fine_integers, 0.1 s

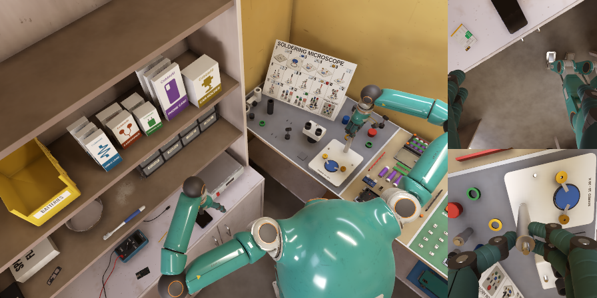R 463 -281 183, 0 1 -100, -41 91 1, 10, tips 0 -13 145, 12 15 146, -12 14 146. L 224 421 205, 0 0 -100, 0 -100 0, 126, tips 0 75 145, 12 -74 147, -12 -74 147. Base. Camera -254 332 1350, 55 -3 -84, -19 -98 -9
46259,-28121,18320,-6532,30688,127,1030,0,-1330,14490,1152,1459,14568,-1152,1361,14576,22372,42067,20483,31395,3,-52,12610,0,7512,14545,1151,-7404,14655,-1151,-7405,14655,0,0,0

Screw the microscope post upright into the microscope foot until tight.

46055,-28104,18420,1364,31409,147,56,0,1359,12856,1151,-617,13673,-1151,-687,13579,22332,42086,20486,31391,7,-40,12610,0,7514,14544,1151,-7404,14655,-1152,-7405,14655,-2,9,2
